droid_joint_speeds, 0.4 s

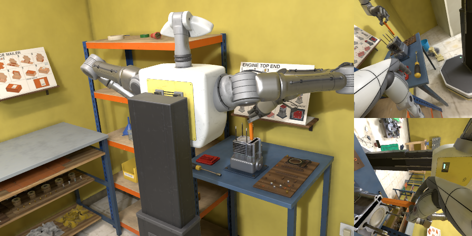R joints 70 64 -72 120 145 -61 -144, 436 -75 283, 6 77 -64, -100 7 0, 0, tips 18 40 122, 19 62 123, 7 48 68, -11 46 61. L joints 15 101 -65 140 80 -16 -36, 311 359 116, 0 0 -100, -30 95 0, 74, tips 9 10 133, 16 -112 134, 6 -47 81, -11 -43 72. Torso joints 879. Base. Camera -934 -777 817, 73 61 -31, 62 -78 -8

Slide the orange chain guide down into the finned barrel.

[-0.12, -0.05, 0.16, -0.03, -0.04, -0.12, 0.02, 1.00, 0.000, 0.000, 0.000, 0.000, 0.000, 0.000, 0.000, 0.000, 0.000, 0.000, 0.000, 0.000, 0.00, 0.00, 0.00, 0.00, 0.01, 0.00, 0.00, 0.29, 0.000, 0.000, 0.000, 0.000, 0.000, 0.000, 0.000, 0.000, 0.000, 0.000, 0.000, 0.000, -0.001, 0.000, 0.000, 0.000]
